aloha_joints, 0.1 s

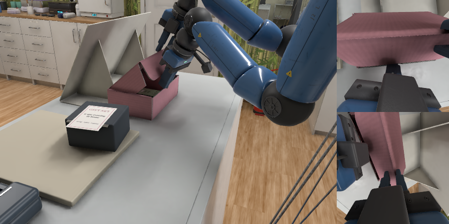R joints -30 30 94 -5 -97 -80, 609 62 175, 43 14 -89, 85 27 46, 20. L joints -16 7 111 -10 -90 18, 551 119 90, 48 4 -88, 8 -100 0, 0. Torso joints 762. Base. Camera 19 720 381, 58 -68 -44, -75 -66 3
[-0.280, 0.119, 1.936, -0.169, -1.578, 0.323, 0.00, -0.518, 0.520, 1.635, -0.094, -1.690, -1.392, 0.21, 0.762, 0.000, 0.000, 0.000]

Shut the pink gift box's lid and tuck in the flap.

[-0.274, 0.116, 1.926, -0.164, -1.573, 0.321, 0.05, -0.518, 0.520, 1.634, -0.094, -1.692, -1.391, 0.21, 0.762, 0.000, 0.000, 0.000]
